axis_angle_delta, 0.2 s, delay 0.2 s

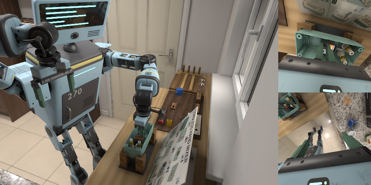R 328 -281 417, 0 0 -100, 0 -100 0, 110. L 509 3 125, 0 1 -100, 24 -97 -1, 10. Base. Camera 870 -595 760, -47 73 -50, 83 55 2

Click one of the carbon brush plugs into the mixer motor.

right position: 0.0 0.0 -0.1; rotation: -0.04 1.00 0.02 0.1
left position: 0.0 0.0 -0.1; gripper: 2.0
base: 0.0 0.0 0.0
